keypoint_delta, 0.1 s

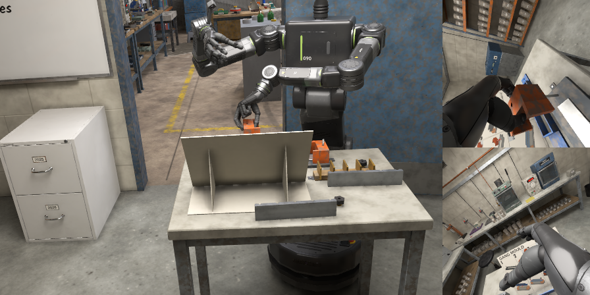R 19 280 1471, 80 38 -47, -51 1 -86, 96, tips 15 -12 123, 21 106 124, 4 106 125, -13 107 122, -28 104 102. L 67 597 1554, 0 83 -56, 100 -1 -2, 34, tips 16 -23 124, 24 -72 125, 6 -72 125, -10 -43 56, -22 -41 51. Base. Camera 765, -3 40 92, 100 7 0

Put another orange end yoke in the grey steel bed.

R500500500501500500501500500 L490513504481500500511499500t501467488i498518495m499516495r500501500l501501501 B500500500
